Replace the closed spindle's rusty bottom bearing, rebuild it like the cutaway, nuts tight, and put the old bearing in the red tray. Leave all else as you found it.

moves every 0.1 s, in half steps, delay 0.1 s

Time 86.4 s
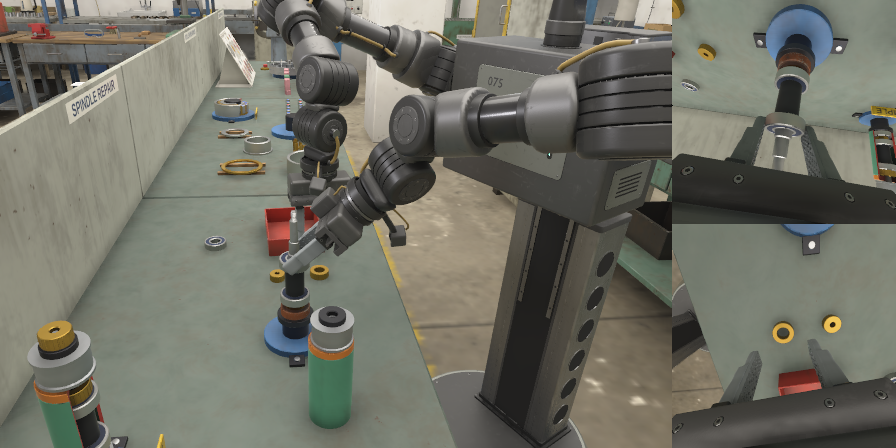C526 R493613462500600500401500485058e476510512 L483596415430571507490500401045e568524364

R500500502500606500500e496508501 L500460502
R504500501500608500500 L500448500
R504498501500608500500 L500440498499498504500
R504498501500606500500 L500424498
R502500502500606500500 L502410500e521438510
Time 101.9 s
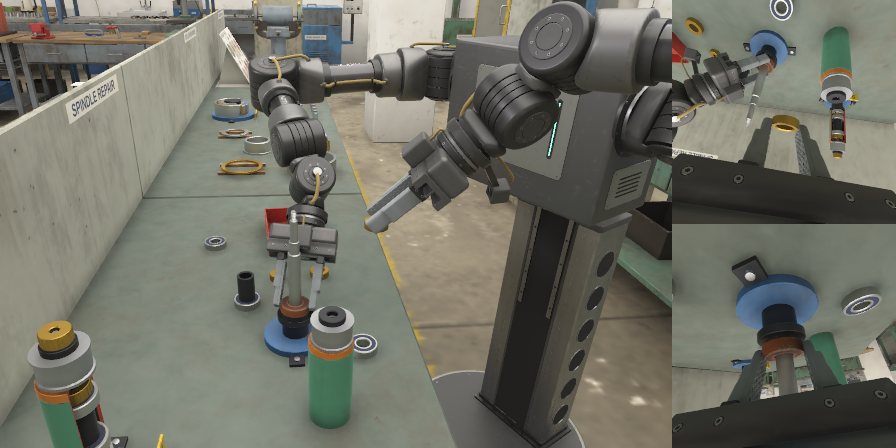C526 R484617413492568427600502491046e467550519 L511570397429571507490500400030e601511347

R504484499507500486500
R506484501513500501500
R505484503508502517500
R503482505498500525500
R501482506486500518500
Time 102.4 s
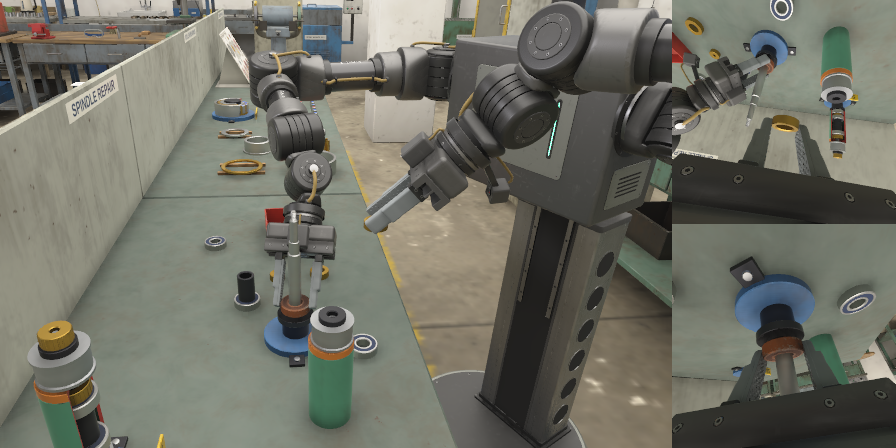C526 R485617413492574433599501490046e467547517 L511570397430571507490500400030e601511347

R498482502479498499500e494520538
R500484500484500485500
R502484500497500478500
R504484499509500486500
R506486501515500501500
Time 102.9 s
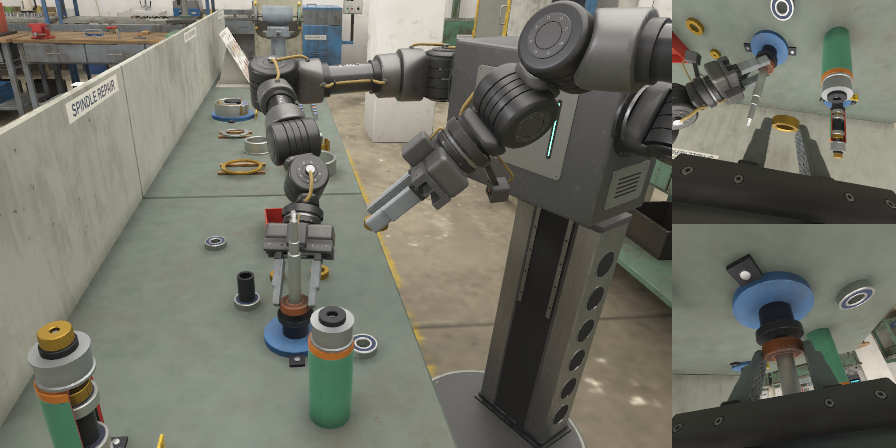C526 R484616413497571429599494490046e467549520 L511570397430571507490500400030e602511347

R505484503508500517500
R503484505495500524500
R501484506489500517500
R503484503489500498500
R502484502493500489500
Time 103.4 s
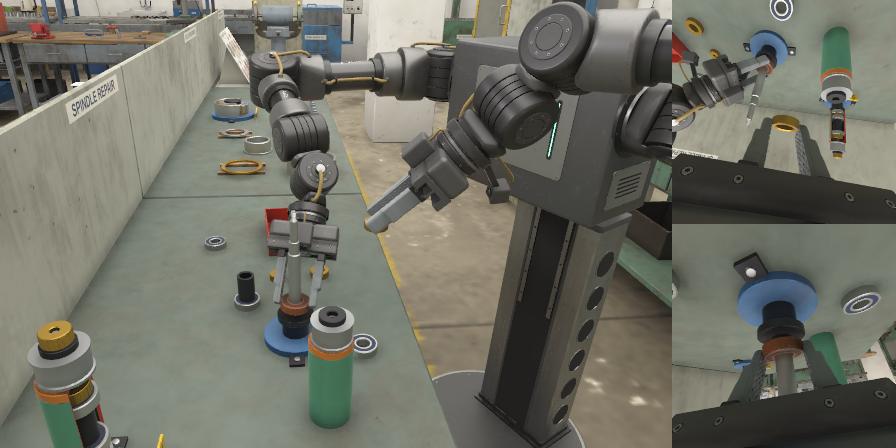C526 R484616413490571430599504490046e467548518 L511570397430571507490500400030e602511347

hold
hold
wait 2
R502484502498500498500
R502482502498500490500
R504482499496500484500
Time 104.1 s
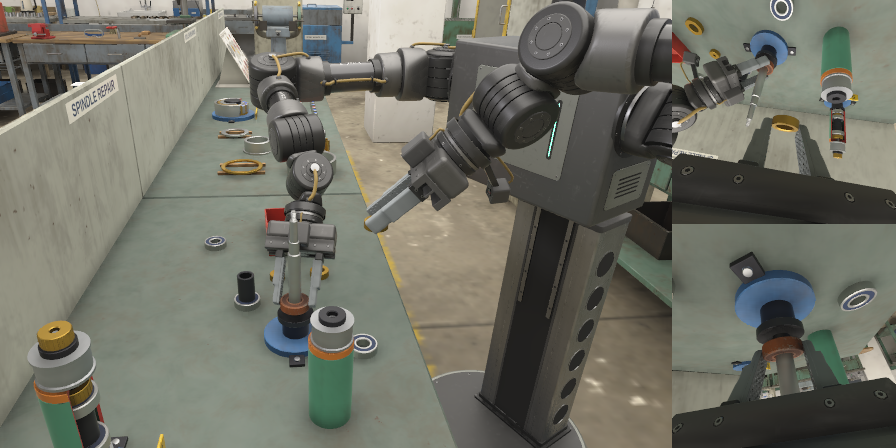C526 R484616413493571429600500490046e467548519 L511570397430571507490500400030e602511347

R504482501501500494500
R507482503507500511500
R505482505503500522500e502470481
R503482505493500522500e498490502
R501482504481500508500e493516530
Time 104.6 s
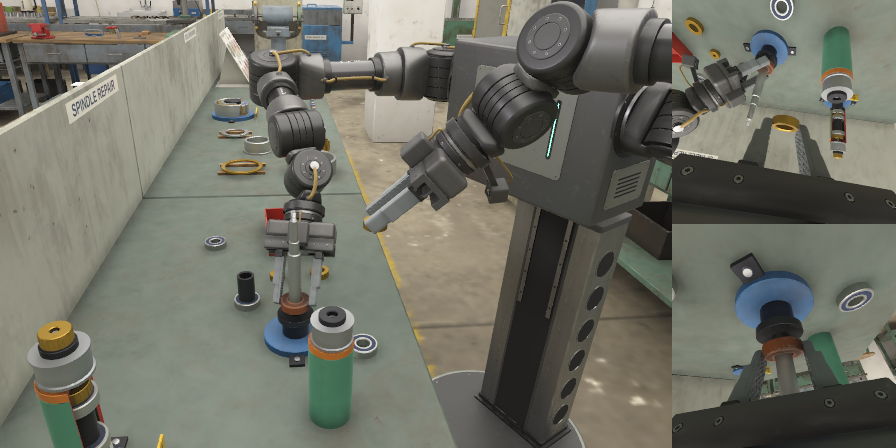C526 R485615413492574433599501490046e468546516 L511570397430571507490500400030e601511347

R498482502480498492500e489526543
R500482502489500480500
R502482500501500479500
R506484499511500493500
R507484503513500511500
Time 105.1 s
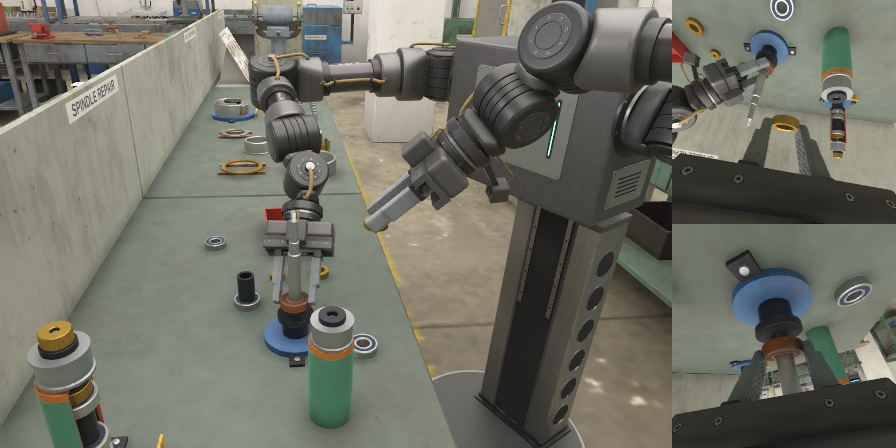C526 R484615413497569428599495490046e467549520 L511570397430571507490500400030e602511347

R505482505503500522500
R503482505491500523500
R501482504481500508500
R498482502481500490500
R500484500491500479500
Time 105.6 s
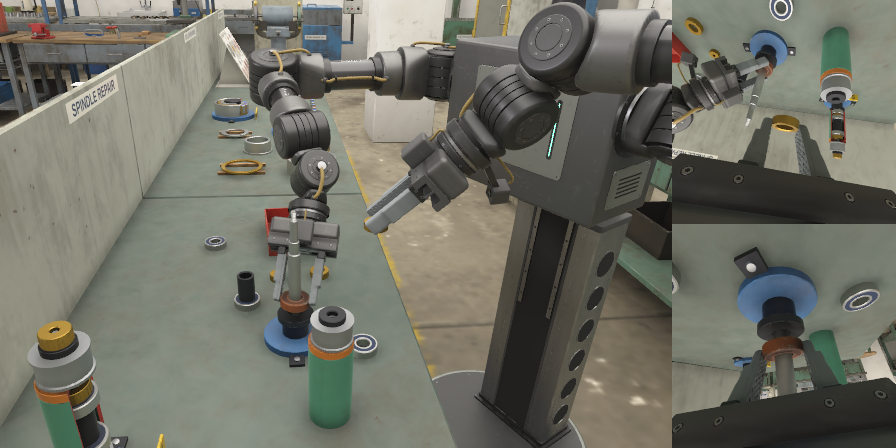C526 R484614413490569428599504490046e467549520 L511570397430571507490500400030e602511347

R502484500501500479500e497484505
R506484499511500493500e504466481
R507484503512500509500e506462472
R505484505503500522500e505474485
R503484505491500523500e499496504
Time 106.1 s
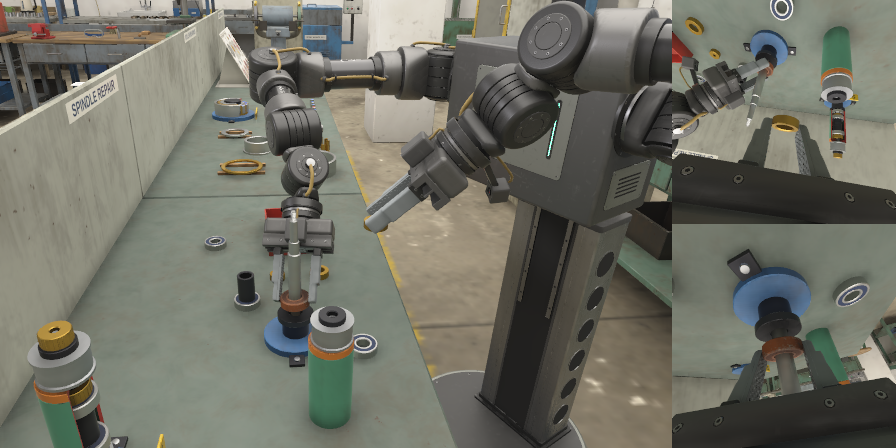C526 R485614413494574433599499490046e468544516 L511570397430571507490500400030e601511347

R501484504481500508500
R498484502481500490500
R500488502493500479500
R502504500508498480500
R504508499515500495500
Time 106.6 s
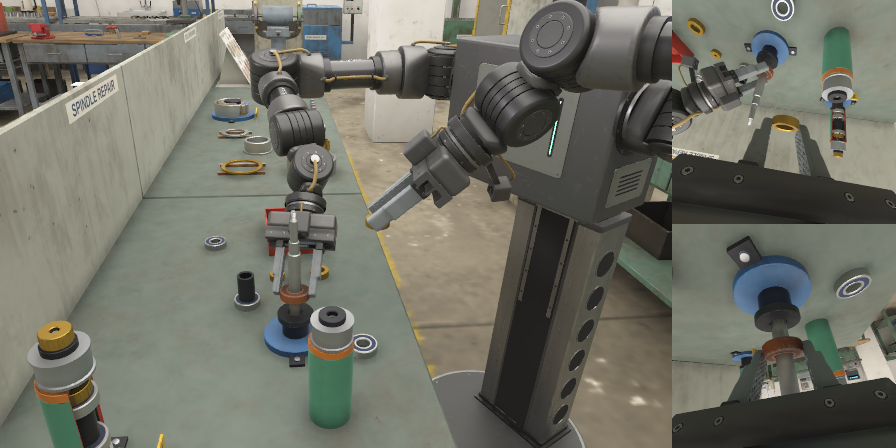C526 R484611413495567426599496490046e467546521 L512570398429570507490500400030e601511347

R507506503516500509500
R505506505507500521500
R503504505494498520500
R501506504487498505500
R498506502487500489500
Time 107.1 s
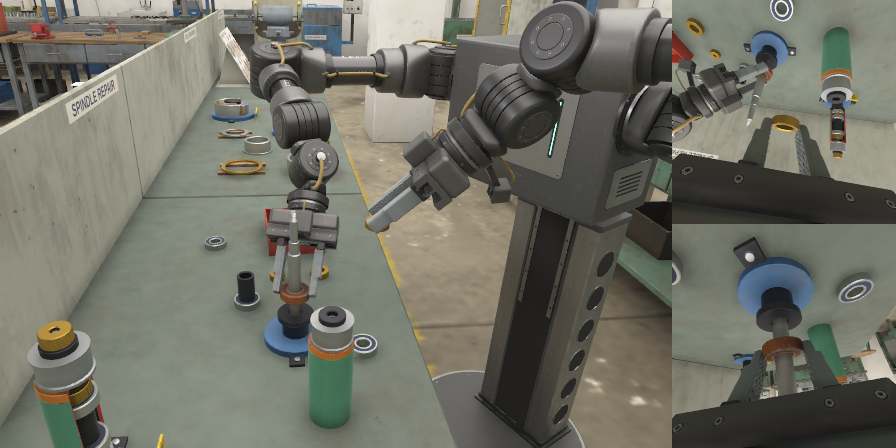C526 R485611413489570430599506490046e467544518 L512570397429570507490500400030e601511347

R500506500497500478500
R502504500508500480500e499490496
R504504499515500495500
R506502501516500509500
R504500501505500511500
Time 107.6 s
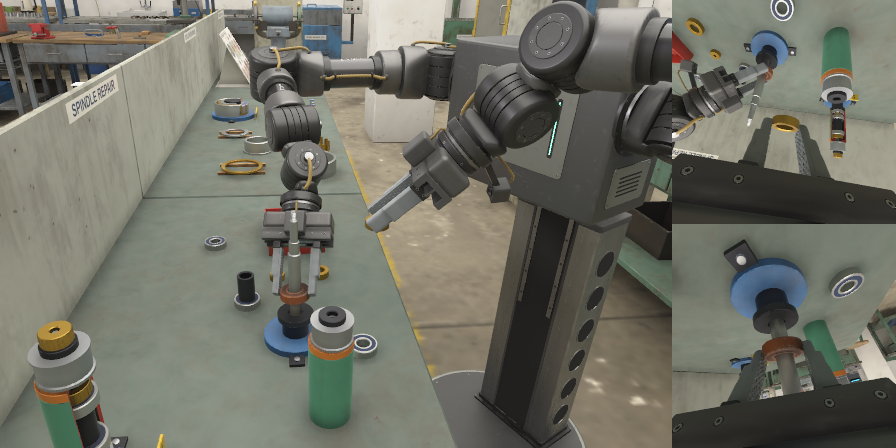C526 R485611413496571430599496490046e467543518 L512570397429571507490500400030e601511347

R502498502493498506500
hold
R502500502496500501500
hold
hold
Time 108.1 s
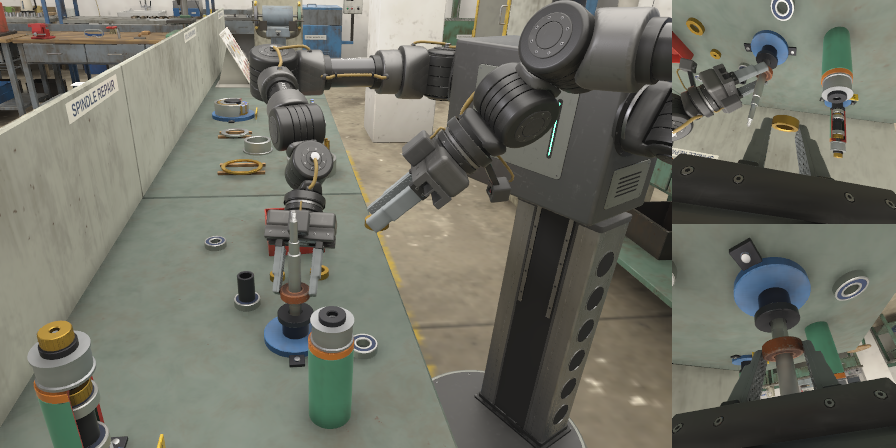C526 R485611413493569428599500490046e467545519 L512570397429571507490500400030e601511347

hold
R500488502502500500500
R500472500504500499500
R500444500
R500420500e505436503
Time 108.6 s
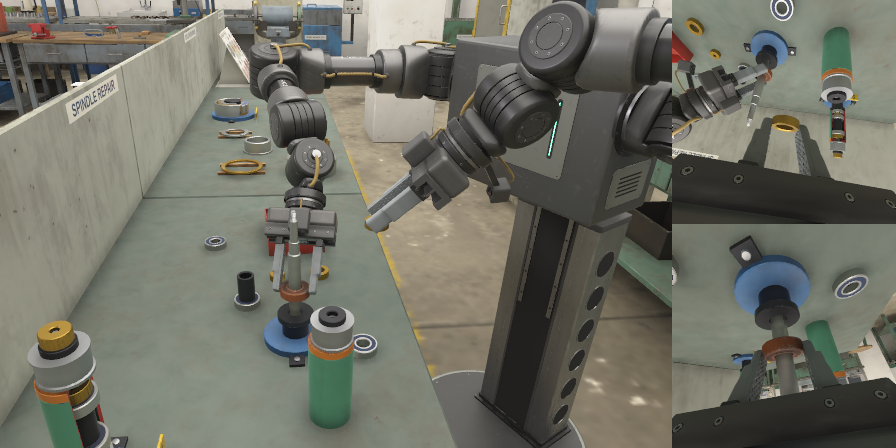C526 R485609413493570429599500490046e467543519 L512570397429571507490500400030e601511347

R500400502e506428509
R500392502e510424508
R500390502e512426509
R500390502e515426511
R501396506e515432513
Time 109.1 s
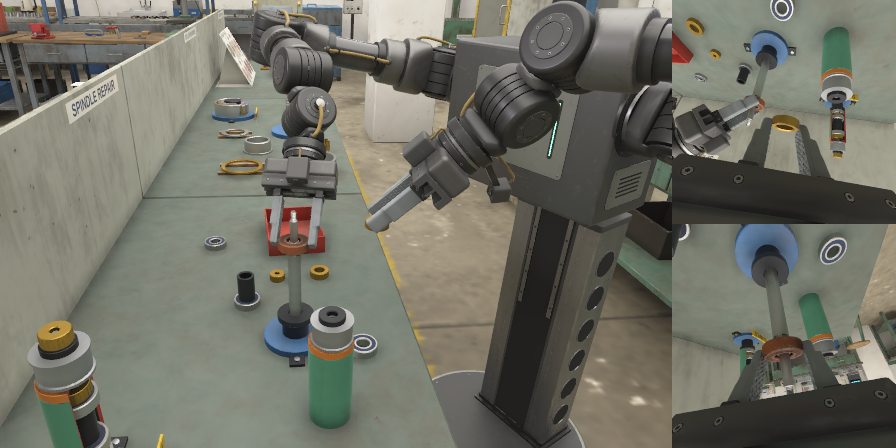C526 R484586413493571430599500490046e469526520 L512570397429571507490500400030e602511347

R500406516e513442522
R495440550500498500500e502466555
R491480588500494500500e492494590
R488516611500494500500e485518614
R487534616500494498500e489532613
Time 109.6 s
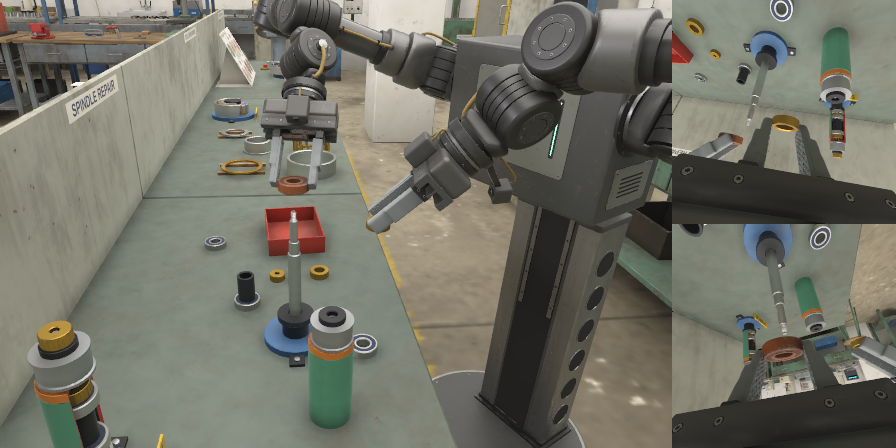C526 R484568422493571430600500491046e471515531 L512570397429570507490500400030e601511347

R490546609500494498500e492544610
R491552603500494500500e498550609
R491556605500494500500e507552613
R491556605502494500500
R491554607502494500500
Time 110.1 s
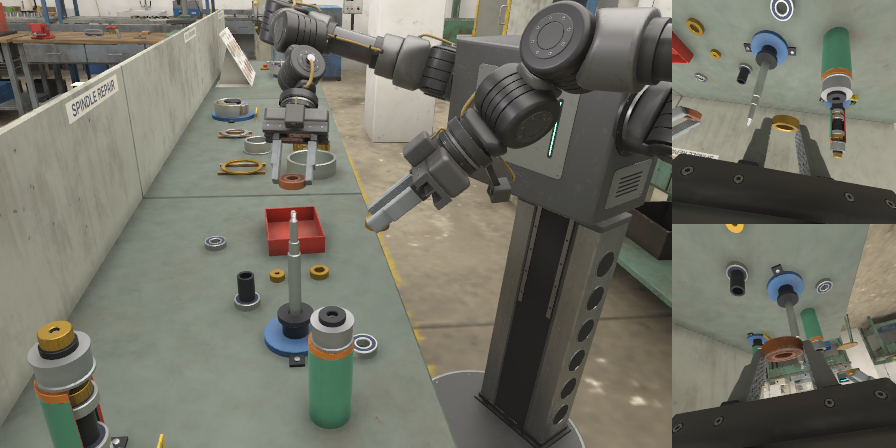C526 R481579450497570429600500496046e470525559 L512570397429570507490500400030e601511347

R491552605500494500500
R491552605500494500500
R491554603500494500500
R491554605
R491554605500496500500
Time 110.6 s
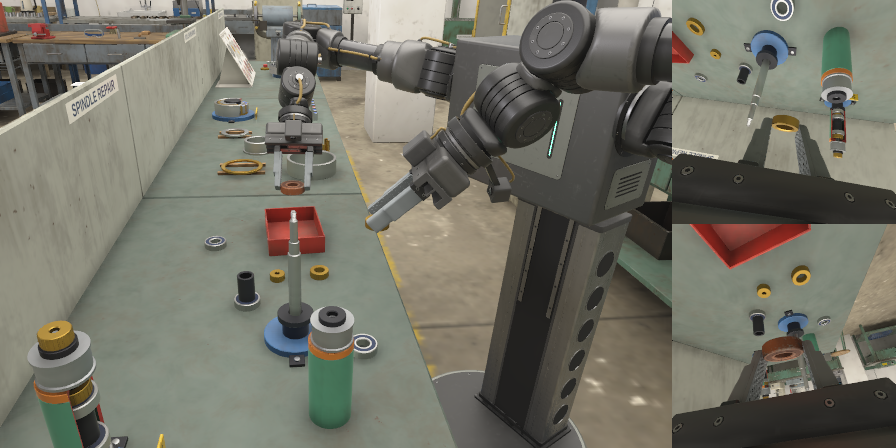C526 R479592476501571429600500501046e479538587 L512570397429570507490500400030e601511347

R491552605500494500500
R492554600500494500500
R492564582502496500500
R495570559
R497560531
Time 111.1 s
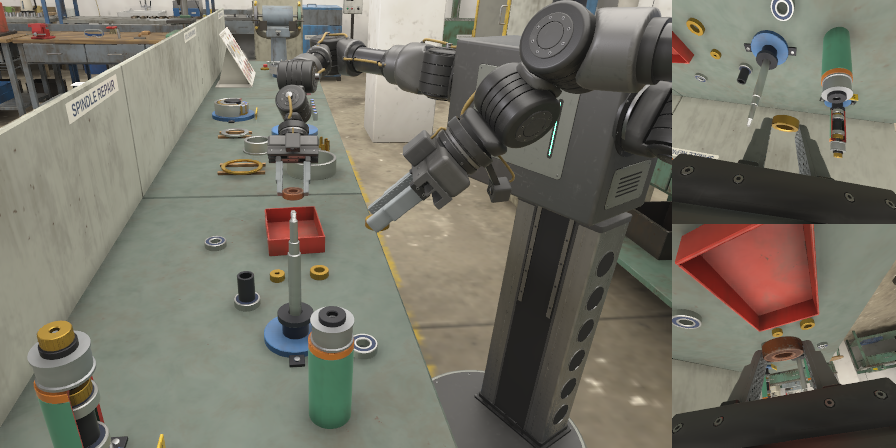C526 R477606501504570429600500505046e495547608 L512570397429570507490500400030e601511347

R499542513500500500500
R500522502
hold
hold
hold
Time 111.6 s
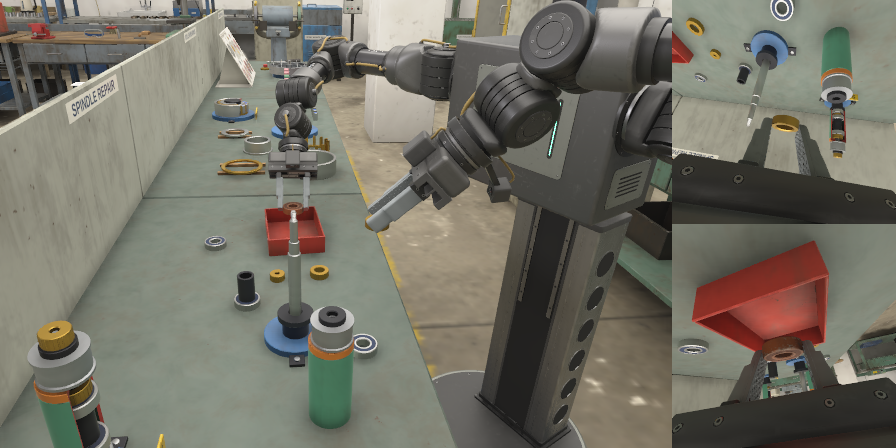C526 R477616505504571429600500506046e497549610 L512570397429571507490500400030e601511347

R499502488
R501510475
R502526465
R504540462e463504465
R502550475
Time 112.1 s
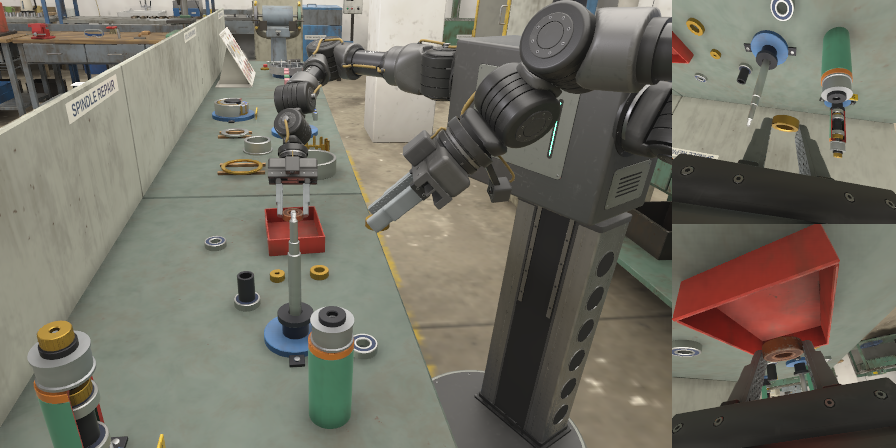C526 R477620500504571430600500506046e493549606 L512570397429570507490500400030e601511347

R500548492
R500538502
R500524502500500500513
R502512500
hold
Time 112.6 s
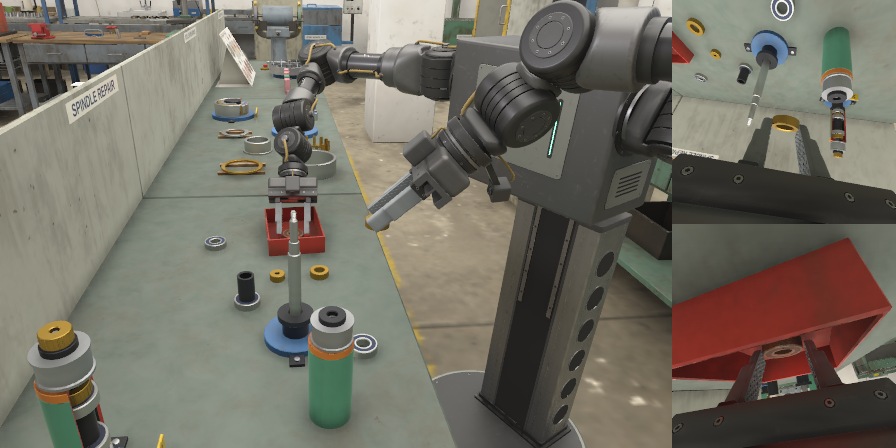C526 R477629498504571429600500506059e489552601 L512570397429570507490500400030e601511347

hold
R500498500
R498486502
R499470504
R500444508
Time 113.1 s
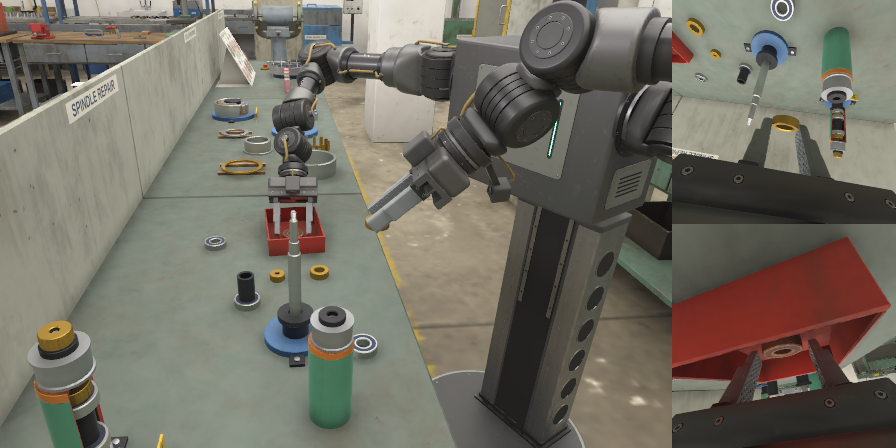C526 R477627498504571430600500506059e489551602 L512570397429571507490500400030e601511347

R494426510500500500512
R464438506500504500500
R434466497500508500500
R409500488500510500500
R400518484500512500500
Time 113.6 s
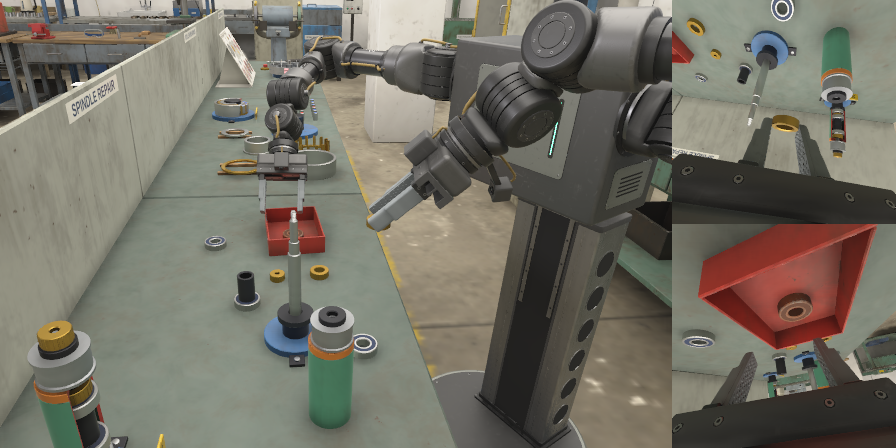C526 R468615499502571429600500502071e491548604 L512570397429570507490500400030e601511347

R400526484500512500500e464500457
R402526483500512500500e460500452
R404524485500512502500e467500452
R411524485500512502500
R432518489500510500500
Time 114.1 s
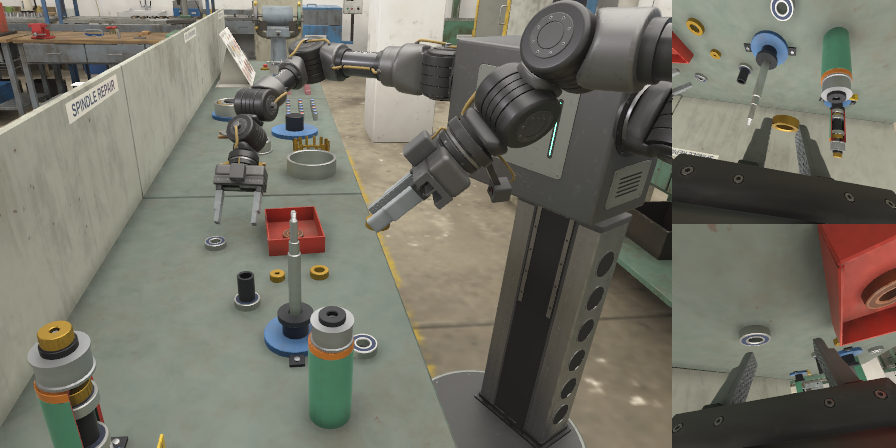C526 R441622495494571430600500492071e481549591 L512570397429570507490500400030e601511347

R455512492
R479506499
R492502502500502502500
R500498500
hold
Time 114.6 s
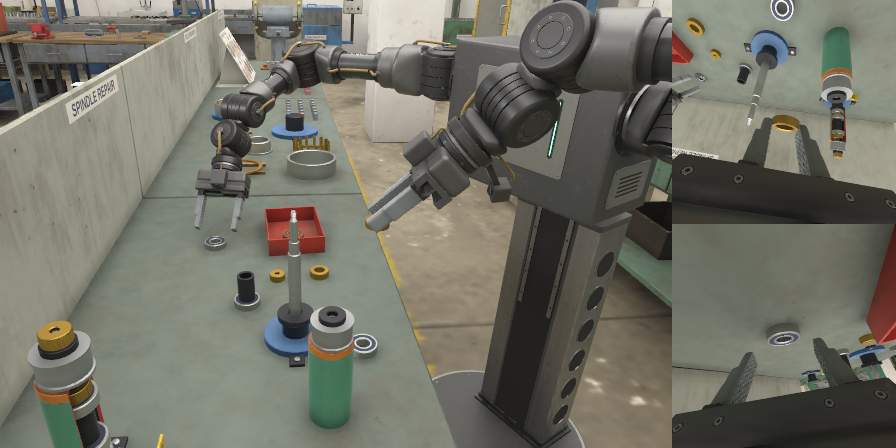C526 R435624494492571430599500489071e478550588 L512570397429570507490500400030e601511347

hold
R500514490
R501526479
R501532475
R499526480
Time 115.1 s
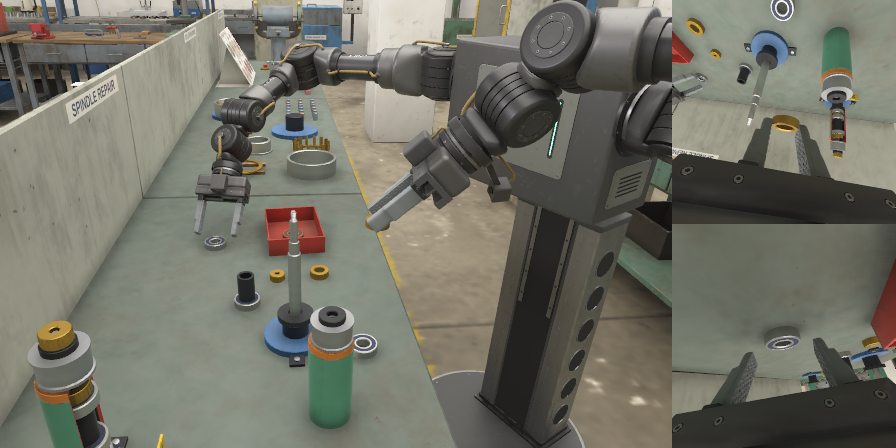C526 R435627491492571430599500489071e477551586 L512570397429570507490500400030e601511347

R497516488
hold
hold
R502498500500500500460
R502498500500500500460
R500500500500500500460
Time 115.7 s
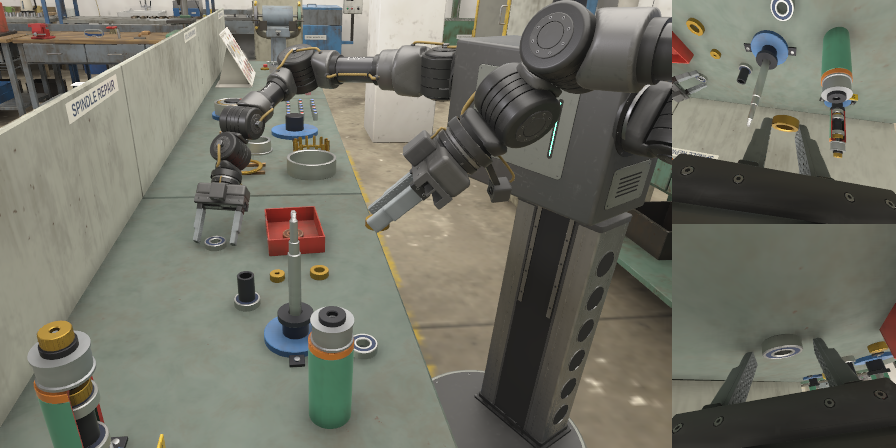C526 R435630489492571430599500489071e476553583 L512570397429570507490500400030e601511347

hold
R500500500500500500460
R500498500500500500490
R500496500500500500490
R500486500500500500490
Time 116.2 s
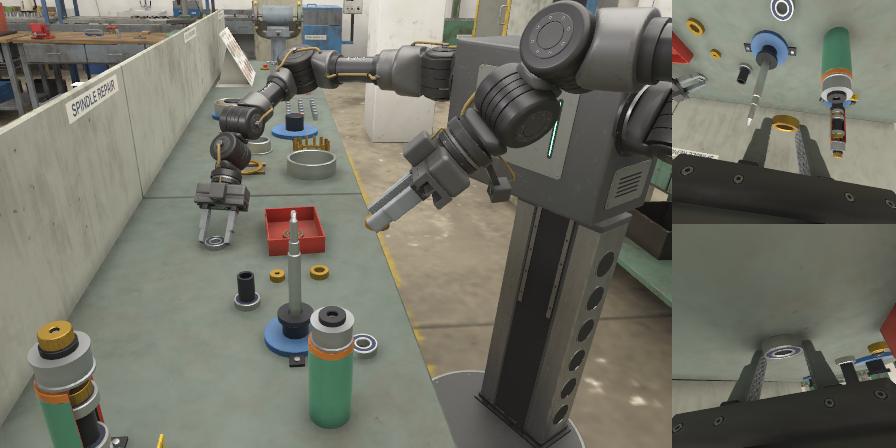C526 R435630489492571430599500489046e476553583 L512570397429571507490500400030e601511347

R503472497
R509450488
R519434473
R532426450e493468489
R544430433e486466476
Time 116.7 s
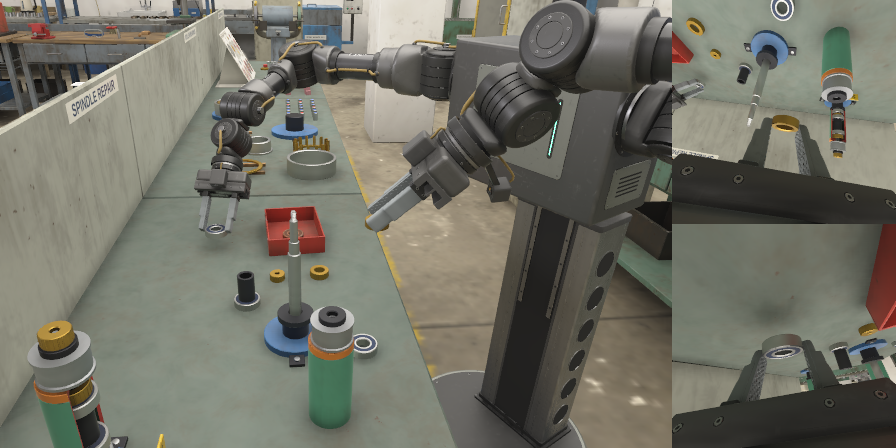C526 R437620486492571430599500488046e476549584 L512570397429570507490500400030e601511347

R552432423
R553434424
R551432425498498500500
R551432425
R552432423
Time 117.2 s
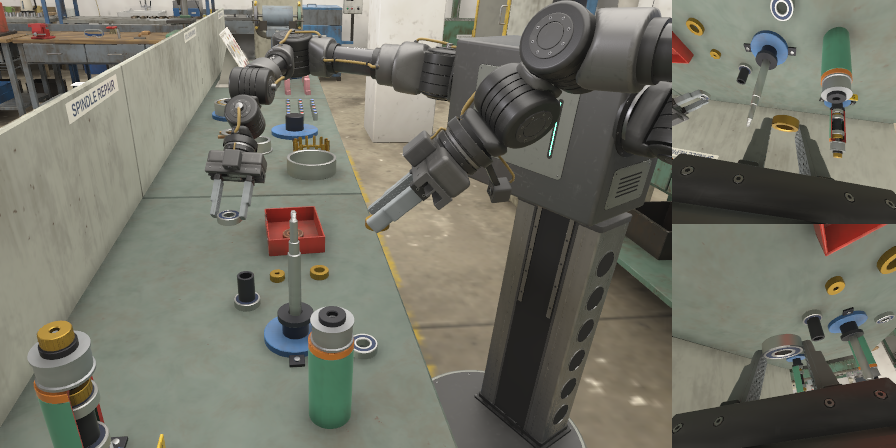C526 R449603467492571430599500489046e473542576 L512570397429571507490500400030e601511347

R552434423e483454434
R550434423
R551432425
R553432424
R551432425
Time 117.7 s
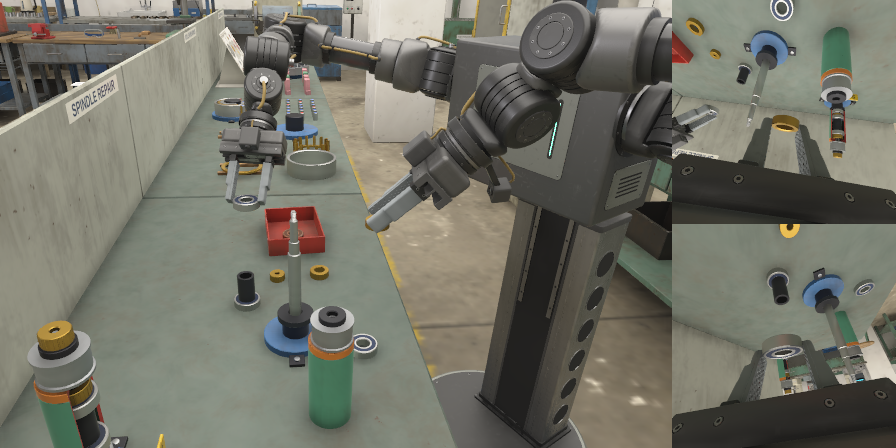C526 R462586448492571430599500489046e469532560 L512570397429571507490500400030e601511347

R551434425500498500500
R550434423e506444419
R554444420e511446413
R557454417
R556476420
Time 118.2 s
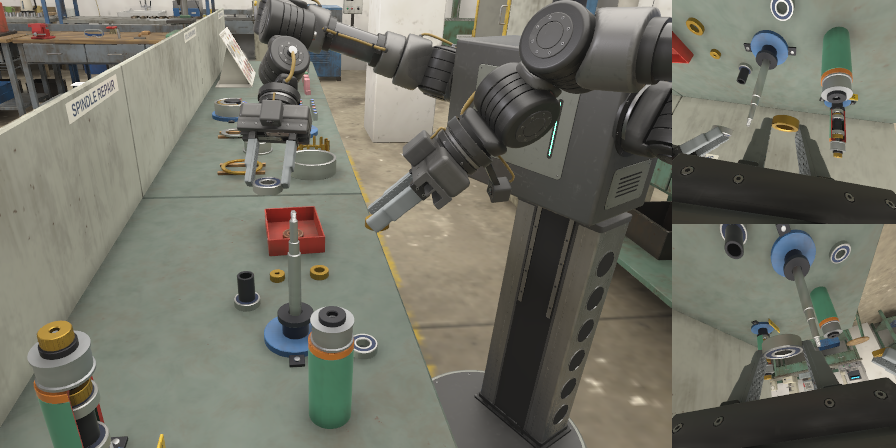C526 R475571428493571430600500490046e469519540 L512570397429571507490500400030e601511347

R549492425
R537506445
R525504464
R511502485
hold
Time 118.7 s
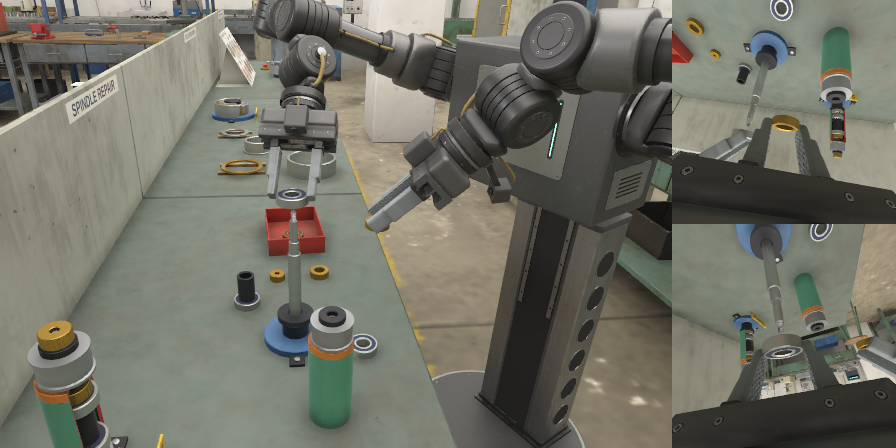C526 R485570413493571430600500490046e471516522 L512570397429570507490500400030e601511347

hold
hold
hold
R500512500
R500526500e497510497
R500550502e493526495
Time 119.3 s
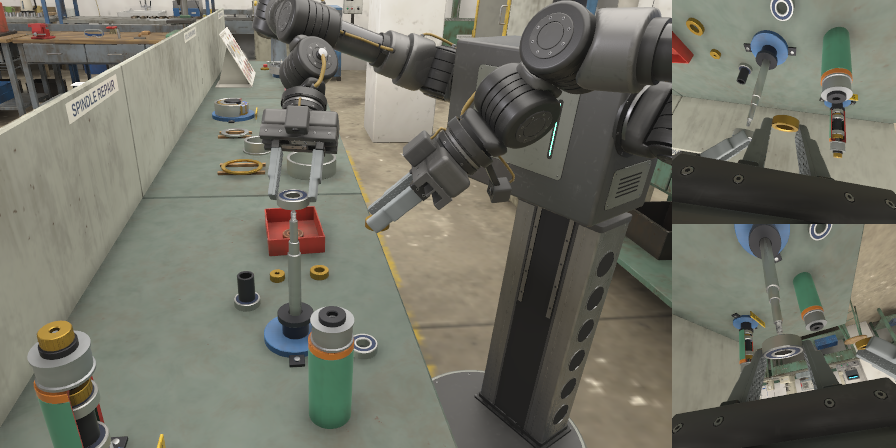C526 R485570413493571429600500490046e471517521 L512570397429570507490500400030e601511347

R500566502e489538496
R500572502
R500566500
R500554500
R500542502
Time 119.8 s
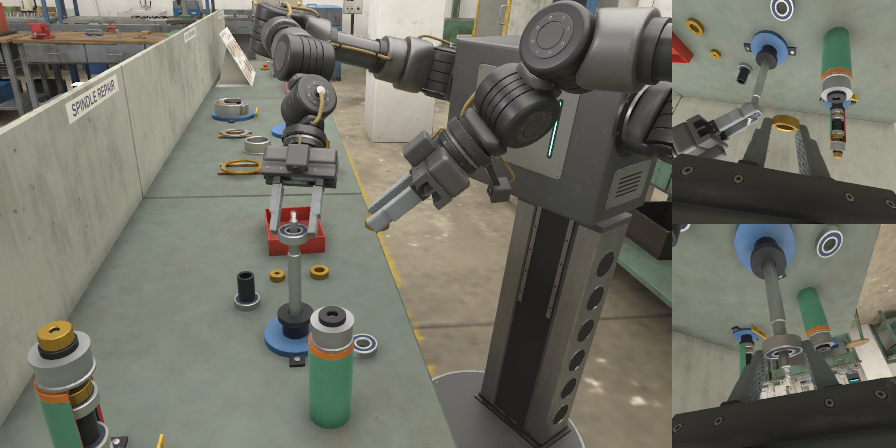C526 R484586413493571429600500490046e469526520 L512570397429571507490500400030e601511347

R500532500502500500500
R500532500504500499500
R498530498504500499500
R498542500
R498550500e499524488
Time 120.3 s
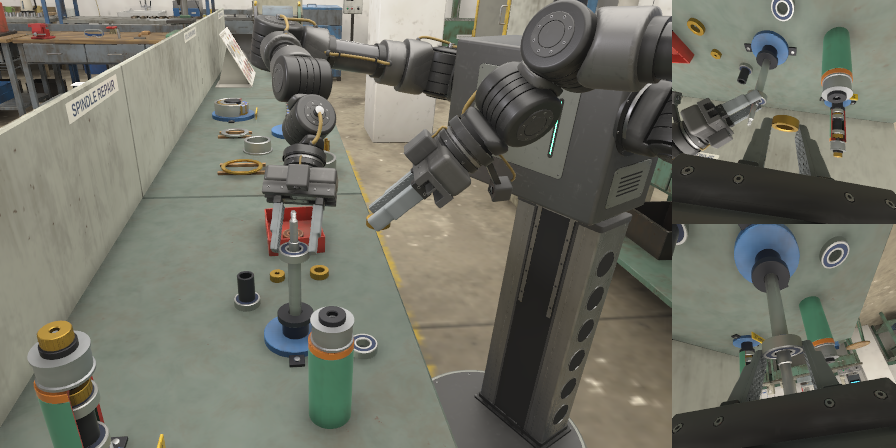C526 R485592413493571429600500490046e468531519 L512570398429570507490500400030e601511347

R498552500e500520490
R500550500502500500500
R500550502
R500554502502500500500
R500560500
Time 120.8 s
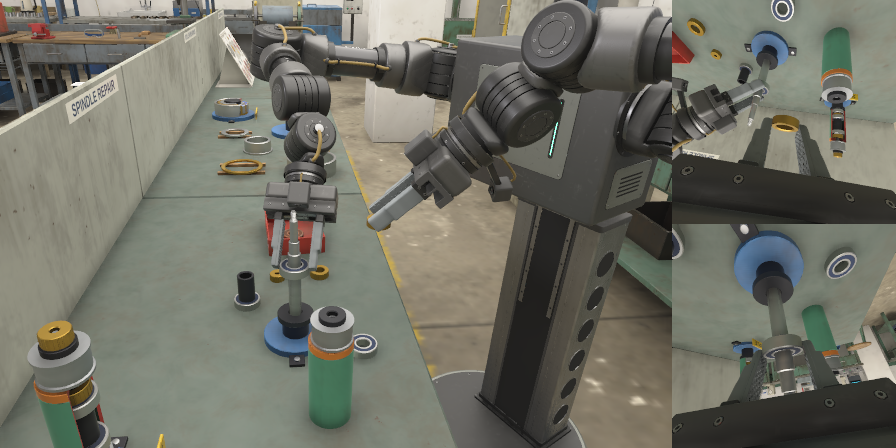C526 R485599413492570429599501490046e467536519 L512570397429570507490500400030e601511347

R500552498
R498532500504500499500
R498530500
R498544498
R498552498
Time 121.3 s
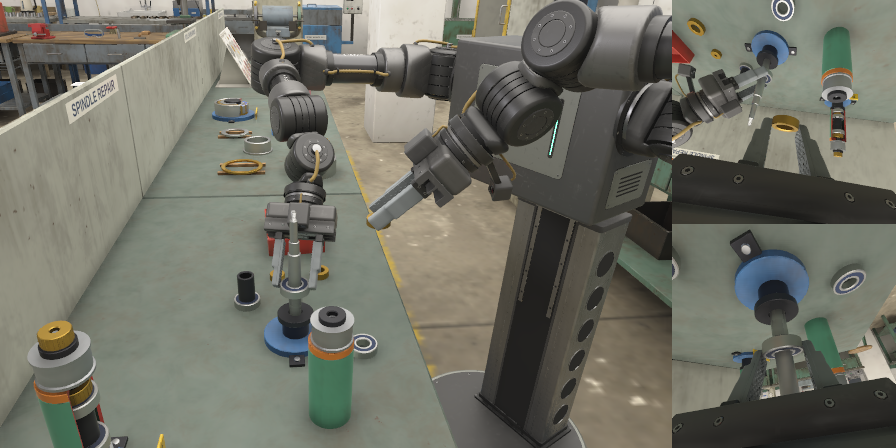C526 R485608413493571430599500490046e467542518 L512569398429570507490500400030e601511347

R498552500
R498550500
R498550500e500520492
R498546500e502516491
R498538498e504512489
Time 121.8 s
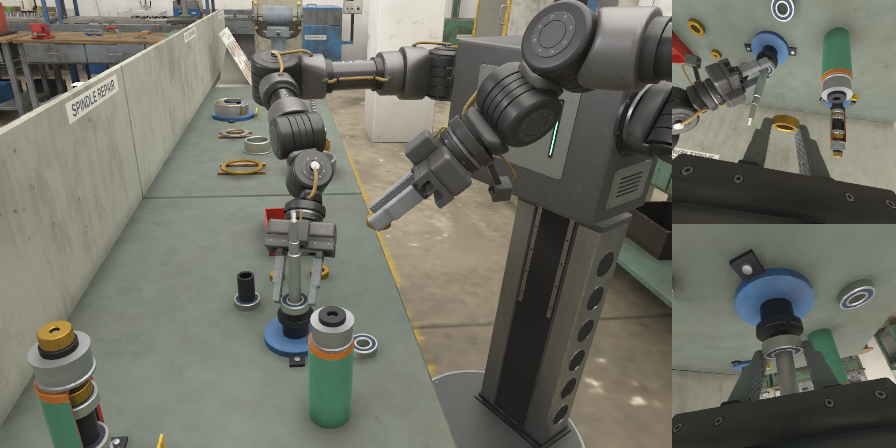C526 R484616413493571430599500490046e467548518 L512570397429570507490500400030e601511347

R498530498506500499500e500514492
Re500510492
hold
hold
hold
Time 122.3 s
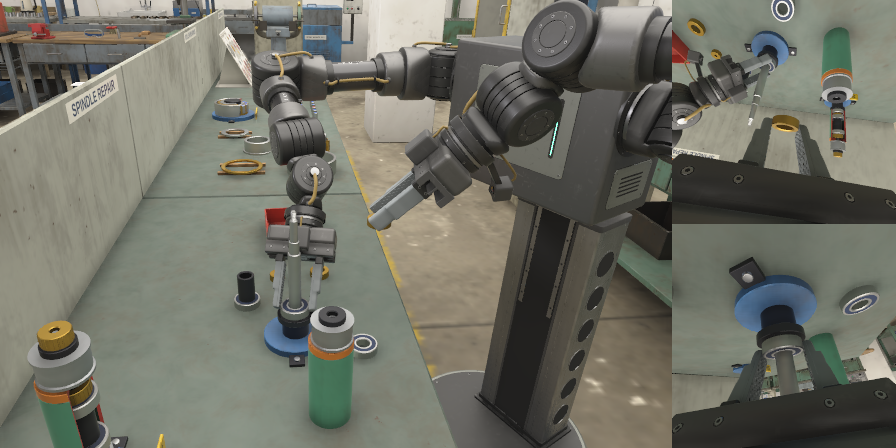C526 R484618413493571430599500490046e467548517 L512570398429570507490500400030e601511347

R498518500504500499500 L486502503
R498512500502500500500 L474502510
R500506500 L452504525
R500502502500500500525 L435502537
R500500502 L419502549e416490546
L412500553e413490552
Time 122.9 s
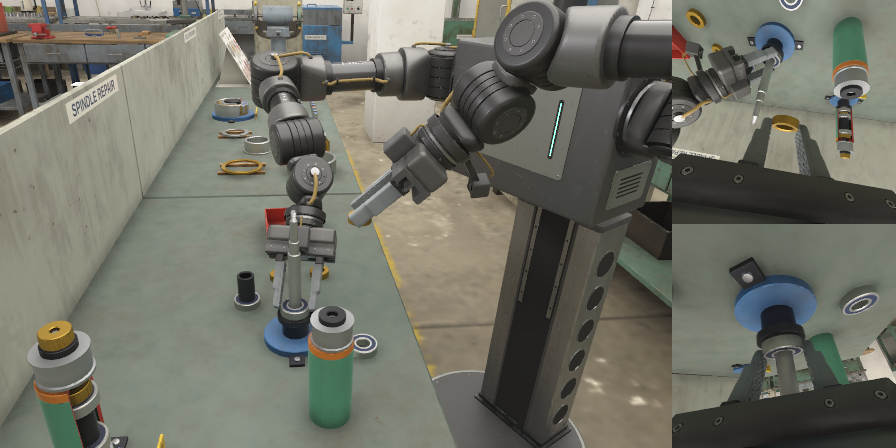C526 R484618413493571430599500490046e467548518 L504570402430571507490500400030e593510351

L416500554e416496556
L425500548e430502551
L446500535
R502498502 L466500522
R503498514 L486500509
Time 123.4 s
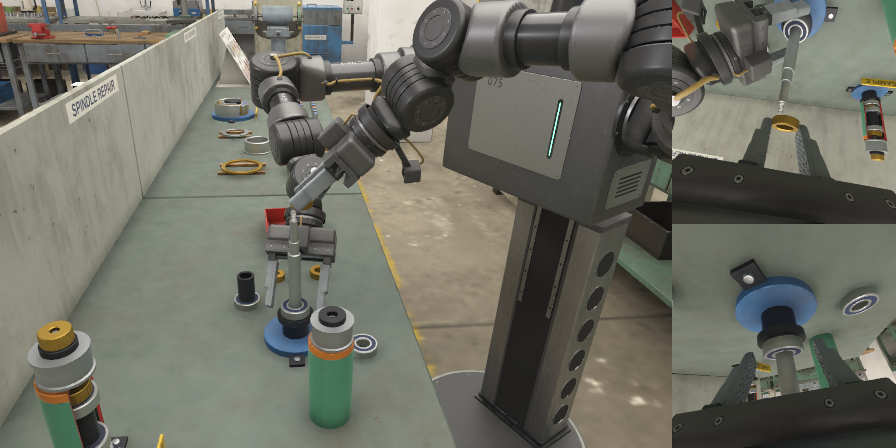C526 R484618414493571430599500490071e467548518 L485570414430571507490500400030e574509364

R504496534
R504494563
R504494581
R493502576500510500500e492494563
R480510556500522500500
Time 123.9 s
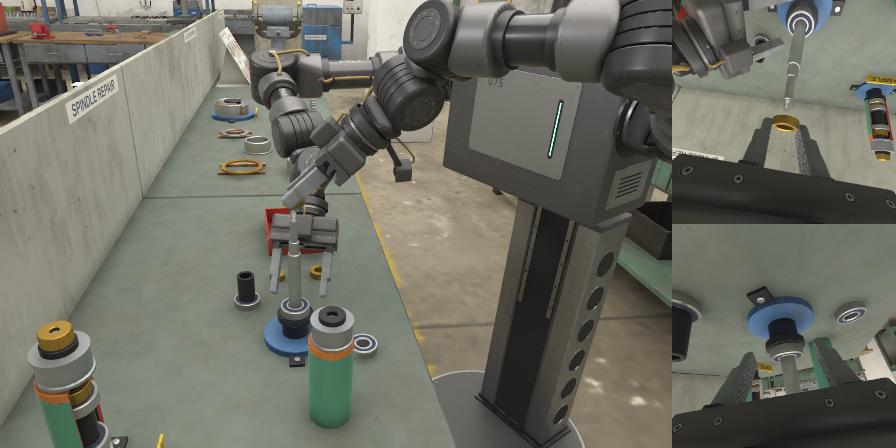C526 R485617424492571430599500490071e465548528 L483570415429570507490500400030e573510365

R470518540500534500500
R465522535500538500500 L502500498
R461524536500540500500
R457524536500542500500
R459524536500542500500
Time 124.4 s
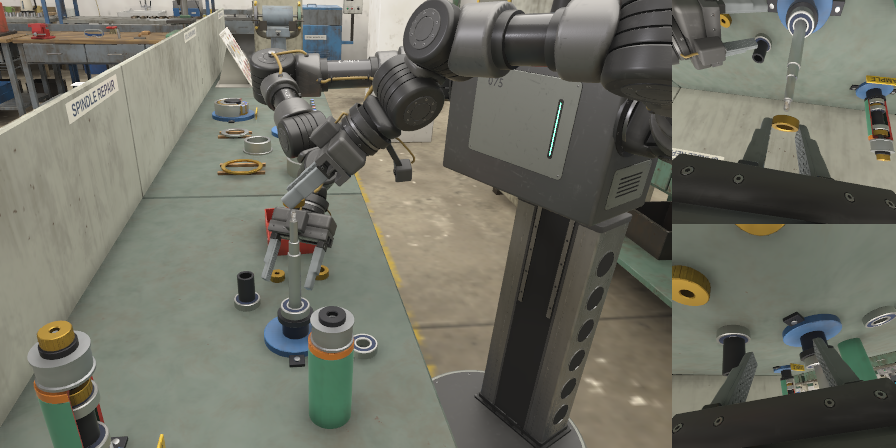C526 R477621437472571435592500460071e465550534 L483570415429570507490500400030e573510365

R461524536500540500500e498500484
R466522530500536500500
R471516525500528500500
R483510516500518500500
hold
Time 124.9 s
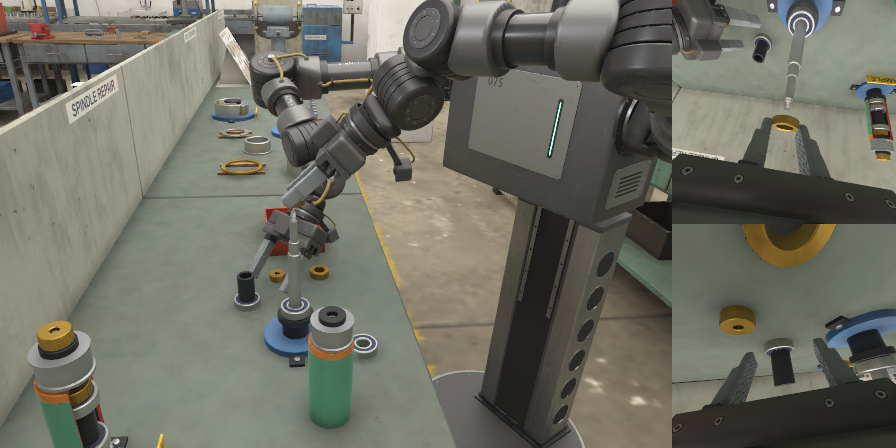C526 R469626444455571445577500436071e465551531 L483570415429570507490500400030e573510365

hold
hold
R491504490 L500512500
R481510480 L500528500
R470514468 L500550500
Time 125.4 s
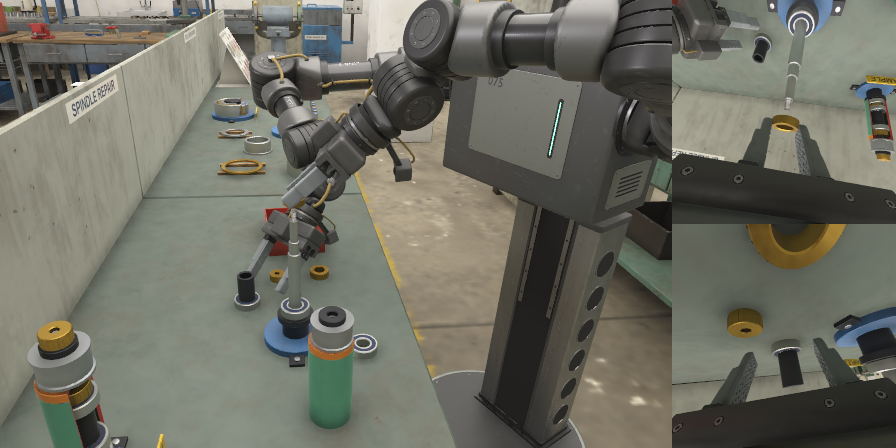C526 R468627444453571447575500434071e465551530 L483571415429570507490500400030e572510365

R467516462 L500562498
R472512465e502506481 L500568500e488542492
R480508476500500500460 L502570500e488544492
R491502490500500500460 L502570502e488548492
R497500497500500500460 L502572500e488552492
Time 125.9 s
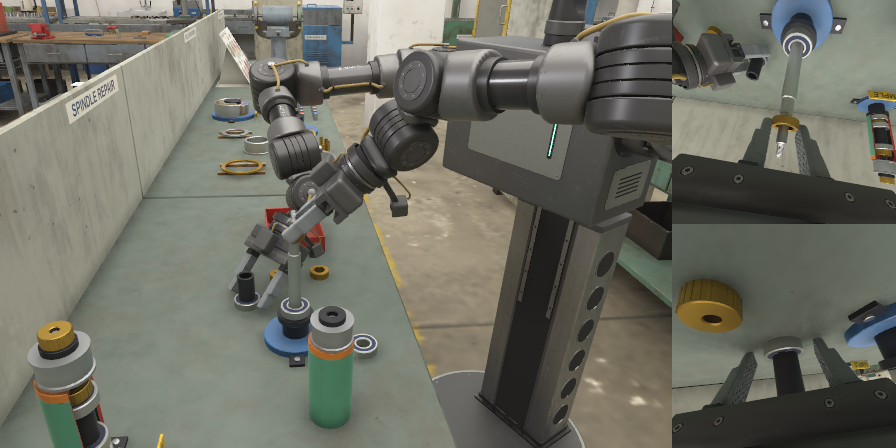C526 R461630437453571447575500434071e466553526 L483586415429570507490500400030e569520364

R500500500500500500460 L500580500e490558492
R500500500500500500460 L502592498e488566494
R500500500500500500490 L502590498e489566496
R500500500500500500490 L502578498
R500500500500500500490 L502554500
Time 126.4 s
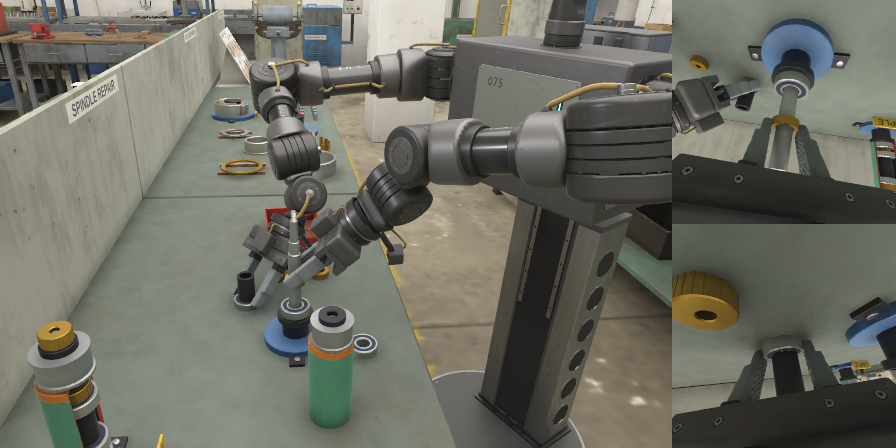C526 R460630436453571447575500434046e466553526 L483608415429570507490500400030e566538362

R500498500 L502534500500500498526
R500490500 L502514500
R500474500 L502504498
R503448497498496500500
R508426492500492500500
